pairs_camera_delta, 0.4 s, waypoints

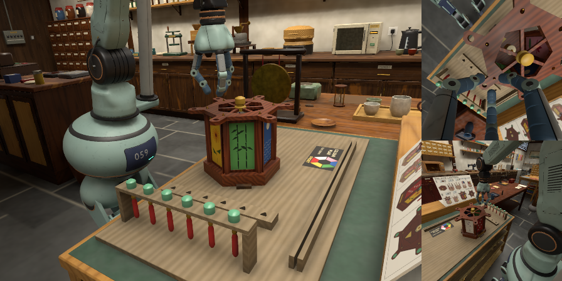R 15 -129 735, 7 93 36, 97 2 -24, 29, tips 0 -23 146, 20 11 146, -20 11 147. Base. Camera 1212, -6 -93 -36

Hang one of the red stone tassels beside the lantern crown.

position x=-110 y=+47 z=-86 rotation rx=-0.7 ry=-6.1 rz=-1.9 grip=+1 thumb thumb_x=+0 thumb_y=+0 thumb_z=+0 index index_x=+0 index_y=+0 index_z=+0 middle middle_x=+0 middle_y=+0 middle_z=+0 | base forward=+0 left=+0 turn_left=+0.0
